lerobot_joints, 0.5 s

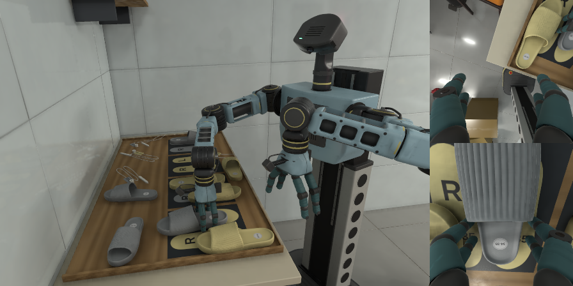R joints 80 11 -90 71 -99 85 -13, 517 -9 27, 0 0 -100, -28 -96 0, 85, tips 19 -51 131, 19 51 131, -19 51 131, -19 -51 131. L joints 102 66 -85 120 -78 101 -34, 396 244 200, 0 0 -100, 0 -100 0, 112, tips 19 66 131, 19 -66 131, -19 -66 131, -19 66 131. Torso joints 637. Base. Camera 852 701 599, -44 -82 -37, -88 48 -3
{"right_j1.pos": 80.1, "right_j2.pos": 10.7, "right_j3.pos": -89.9, "right_j4.pos": 70.7, "right_j5.pos": -98.8, "right_j6.pos": 85.0, "right_j7.pos": -13.3, "right_grip.pos": 76, "right_thumb_x.pos": 18.7, "right_thumb_y.pos": -50.9, "right_thumb_z.pos": 130.8, "right_index_x.pos": 18.6, "right_index_y.pos": 50.7, "right_index_z.pos": 131.5, "right_middle_x.pos": -18.6, "right_middle_y.pos": 50.8, "right_middle_z.pos": 131.1, "right_ring_x.pos": -18.6, "right_ring_y.pos": -50.9, "right_ring_z.pos": 131.2, "left_j1.pos": 101.7, "left_j2.pos": 65.6, "left_j3.pos": -84.5, "left_j4.pos": 120.5, "left_j5.pos": -77.6, "left_j6.pos": 101.3, "left_j7.pos": -33.7, "left_grip.pos": 100, "left_thumb_x.pos": 18.6, "left_thumb_y.pos": 66.1, "left_thumb_z.pos": 131.0, "left_index_x.pos": 18.6, "left_index_y.pos": -66.1, "left_index_z.pos": 131.0, "left_middle_x.pos": -18.6, "left_middle_y.pos": -66.1, "left_middle_z.pos": 131.0, "left_ring_x.pos": -18.6, "left_ring_y.pos": 66.1, "left_ring_z.pos": 131.0, "t1.pos": 637.3, "forward.pos": 0.0, "left.pos": 0.0, "turn_left.pos": 0.0}

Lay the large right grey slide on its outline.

{"right_j1.pos": 80.0, "right_j2.pos": 10.7, "right_j3.pos": -89.9, "right_j4.pos": 70.8, "right_j5.pos": -98.9, "right_j6.pos": 84.8, "right_j7.pos": -13.3, "right_grip.pos": 54, "right_thumb_x.pos": 18.7, "right_thumb_y.pos": -36.6, "right_thumb_z.pos": 130.9, "right_index_x.pos": 18.6, "right_index_y.pos": 38.4, "right_index_z.pos": 131.5, "right_middle_x.pos": -18.6, "right_middle_y.pos": 37.3, "right_middle_z.pos": 131.2, "right_ring_x.pos": -18.6, "right_ring_y.pos": -38.9, "right_ring_z.pos": 131.2, "left_j1.pos": 101.7, "left_j2.pos": 65.6, "left_j3.pos": -84.5, "left_j4.pos": 120.4, "left_j5.pos": -77.6, "left_j6.pos": 101.3, "left_j7.pos": -33.7, "left_grip.pos": 100, "left_thumb_x.pos": 18.6, "left_thumb_y.pos": 66.1, "left_thumb_z.pos": 131.0, "left_index_x.pos": 18.6, "left_index_y.pos": -66.1, "left_index_z.pos": 131.0, "left_middle_x.pos": -18.6, "left_middle_y.pos": -66.1, "left_middle_z.pos": 131.0, "left_ring_x.pos": -18.6, "left_ring_y.pos": 66.1, "left_ring_z.pos": 131.0, "t1.pos": 637.3, "forward.pos": 0.0, "left.pos": 0.0, "turn_left.pos": 0.0}
